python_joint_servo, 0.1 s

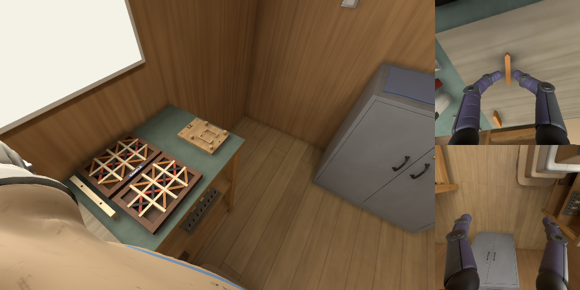R joints -15 133 18 136 -56 26 67, 263 -374 344, 0 0 -100, 0 100 0, 126, tips 0 -74 146, 0 74 147. L joints -26 75 -125 78 60 -8 -102, -208 570 47, 0 0 -100, 97 -26 0, 18, tips 0 17 146, 0 -17 147. Torso joints 624. Base. Head 31 49. Camera 79 42 691, 56 34 -75, 52 -85 0
right.servo_j([-0.267, 2.326, 0.318, 2.370, -0.984, 0.452, 1.167])
right.gripper.move(0.126)
right.move_thumb(0.000, -0.074, 0.146)
right.move_index(0.000, 0.074, 0.147)
left.servo_j([-0.457, 1.301, -2.176, 1.366, 1.048, -0.142, -1.772])
left.gripper.move(0.018)
left.move_thumb(0.000, 0.017, 0.146)
left.move_index(0.000, -0.017, 0.147)
torso.move(0.624)
base.move(0.000, 0.000, 0.000)
head.move(0.549, 0.851)

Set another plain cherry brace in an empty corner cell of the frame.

left.servo_j([-0.452, 1.280, -2.165, 1.330, 1.025, -0.141, -1.751])
left.gripper.move(0.015)
left.move_thumb(0.000, 0.015, 0.146)
left.move_index(0.000, -0.014, 0.147)
base.move(0.000, 0.000, -0.001)
